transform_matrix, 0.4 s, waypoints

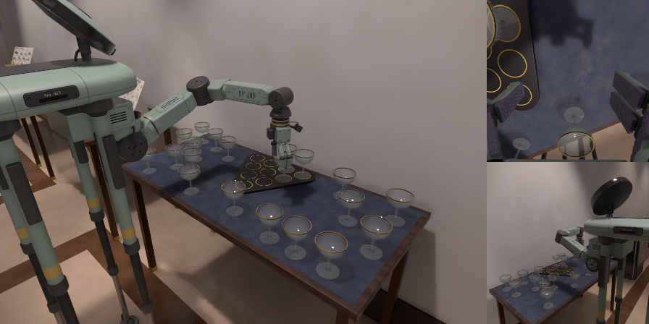R 634 -377 180, 1 1 -100, -53 -85 -1, 106. Base. Camera -243 -1039 714, 64 63 -44, 69 -73 -3
matrix: 0.850 -0.526 0.008 0.634 -0.526 -0.850 0.007 -0.377 0.003 -0.010 -1.000 0.180; gripper: 0.106
base: 0.000 0.000 0.000

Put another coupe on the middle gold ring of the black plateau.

matrix: 0.641 -0.767 0.005 0.504 -0.767 -0.641 0.001 -0.453 0.002 -0.004 -1.000 0.167
